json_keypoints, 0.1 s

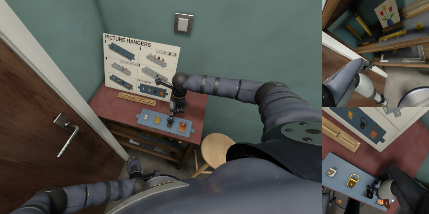R 415 -204 896, -53 44 -72, 52 -51 -69, 0, tips 15 38 124, 16 54 126, 6 44 71, -10 41 63, -21 39 57. L 291 45 641, 0 0 -100, -100 0 0, 96, tips 15 12 123, 21 -106 124, 4 -106 125, -13 -107 122, -28 -104 102. Base. Head -21 57. Camera 115 -26 1535, 50 -20 -84, -37 -93 0
{"right": {"points": [478.9, -256.6, 983.1, 410.3, -198.5, 903.1, 420.6, -208.7, 889.3], "thumb": [15.1, 38.4, 124.2], "index": [16.3, 53.5, 125.9], "middle": [5.9, 44.0, 70.9], "ring": [-9.6, 41.1, 62.9], "little": [-21.2, 39.4, 56.8]}, "left": {"points": [291.0, 44.6, 760.8, 232.8, 44.5, 640.9, 348.8, 44.6, 640.8], "thumb": [15.1, 12.0, 123.1], "index": [21.1, -105.7, 124.2], "middle": [4.0, -106.2, 125.3], "ring": [-12.5, -106.9, 121.5], "little": [-28.1, -104.4, 102.2]}, "base": [0.0, 0.0, 0.000], "head": [-0.375, 1.003]}

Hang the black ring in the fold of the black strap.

{"right": {"points": [478.9, -256.5, 983.3, 410.3, -198.4, 903.3, 420.6, -208.6, 889.5], "thumb": [15.1, 36.4, 124.2], "index": [16.3, 55.5, 125.9], "middle": [5.9, 44.0, 70.8], "ring": [-9.6, 41.2, 62.8], "little": [-21.1, 39.4, 56.6]}, "left": {"points": [290.8, 44.5, 760.9, 232.7, 44.4, 641.0, 348.7, 44.6, 640.8]}, "base": [0.1, 0.0, 0.000], "head": [-0.374, 1.001]}
